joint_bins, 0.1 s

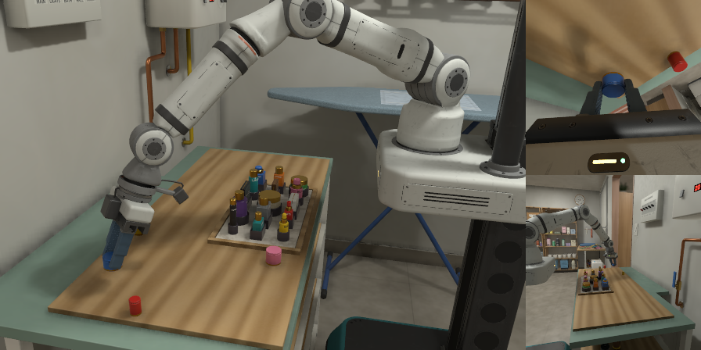R joints -37 63 71 7 24 -13, 652 468 71, 28 28 -92, -70 72 0, 32. Torso joints 527. Base. Camera 237 1168 544, 18 -91 -37, -98 -20 2

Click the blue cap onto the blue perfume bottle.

132 119 145 137 120 115 0 128 128 128 128
